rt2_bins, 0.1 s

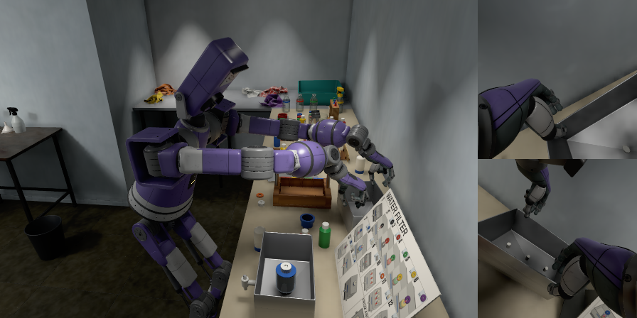R 626 126 136, 0 0 -100, 94 34 0, 28, tips 15 25 124, 23 68 125, 6 69 125, -10 40 66. L 710 317 135, 0 0 -100, -94 -34 0, 28, tips 15 -25 124, 23 -68 125, 6 -69 126, -10 -40 66. Base. Camera 689 -962 818, -38 82 -43, 92 40 -4

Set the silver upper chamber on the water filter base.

0 128 128 121 128 128 128 182 128 128 128 128 128 128 128 128 128 128 128 128 128 128 121 128 128 128 180 128 128 128 128 128 128 128 128 128 128 128 128 128 128 128
